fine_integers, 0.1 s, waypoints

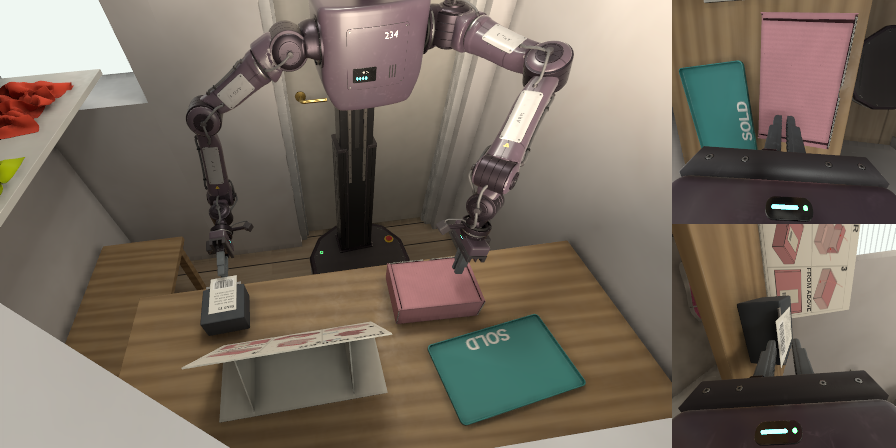R 389 -532 84, 98 -4 -20, 20 0 98, 22. L 579 108 162, 15 -15 -98, -98 12 -17, 6. Base. Camera 1022 -293 946, -65 11 -75, 22 98 -4
38858,-53212,8388,13695,13271,10814,2233,57868,10778,16175,-20447,23423,-3381,615,0,0,0

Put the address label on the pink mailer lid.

39754,-53227,8164,13729,13278,10776,2232,57929,10785,16111,-20519,23483,-3440,0,-10,-52,9
